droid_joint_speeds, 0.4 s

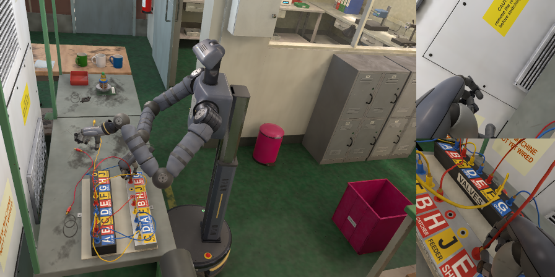R joints 53 -4 -84 87 30 -64 56, 413 228 53, -12 13 -98, 78 63 -1, 0, tips 18 35 107, 19 54 108, 6 44 63, -10 43 56, -22 41 51. L joints 39 36 -26 114 18 -82 21, 616 251 251, 35 19 -92, -93 15 -32, 30, tips 16 -16 109, 16 -78 109, 6 -44 74, -10 -40 66, -21 -39 60. Torso joints 781. Base. Camera 300 1572 1237, -15 -82 -55, -99 9 14

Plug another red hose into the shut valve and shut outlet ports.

[0.11, 0.02, -0.09, 0.03, 0.07, 0.04, 0.09, 0.77, -0.010, -0.089, 0.031, -0.018, 0.097, 0.033, 0.000, -0.002, 0.022, 0.000, -0.005, 0.019, 0.001, -0.005, 0.017, 0.11, -0.16, -0.18, -0.20, -0.24, -0.05, 0.03, 0.77, 0.000, -0.012, -0.002, 0.001, 0.013, -0.003, 0.000, 0.000, -0.003, 0.000, 0.000, 0.000, 0.000, -0.001, -0.003, 0.002, 0.000, 0.000, 0.000]
